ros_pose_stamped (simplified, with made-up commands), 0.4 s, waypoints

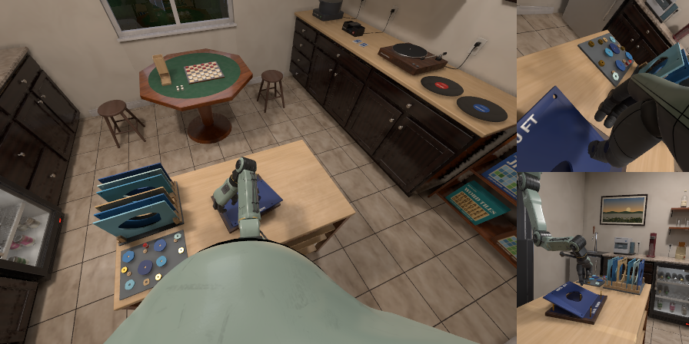R 554 71 108, 10 -1 -100, -38 92 -5, 33, tips 19 30 149, 31 82 150, 8 82 150, -14 48 79. Base. Camera 103 -11 974, 59 -9 -80, -15 -99 0
pose: {position: {x: 0.5539, y: 0.0710, z: 0.1081}, orientation: {x: -0.195, y: 0.980, z: -0.014, w: 0.047}}
gripper: {position: 0.0327}
thumb: {thumb_x: 0.0191, thumb_y: 0.0302, thumb_z: 0.1489}
index: {index_x: 0.0306, index_y: 0.0818, index_z: 0.1498}
middle: {middle_x: 0.0082, middle_y: 0.0822, middle_z: 0.1499}
ring: {ring_x: -0.0136, ring_y: 0.0482, ring_z: 0.0794}
base: {forward: 0.0000, left: 0.0000, turn_left: 0.000}

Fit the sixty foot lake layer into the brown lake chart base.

pose: {position: {x: 0.5545, y: 0.0696, z: 0.1050}, orientation: {x: -0.196, y: 0.980, z: -0.015, w: 0.020}}
gripper: {position: 0.0499}
thumb: {thumb_x: 0.0191, thumb_y: 0.0200, thumb_z: 0.1489}
index: {index_x: 0.0306, index_y: 0.0920, index_z: 0.1498}
middle: {middle_x: 0.0082, middle_y: 0.0921, middle_z: 0.1499}
ring: {ring_x: -0.0137, ring_y: 0.0482, ring_z: 0.0795}
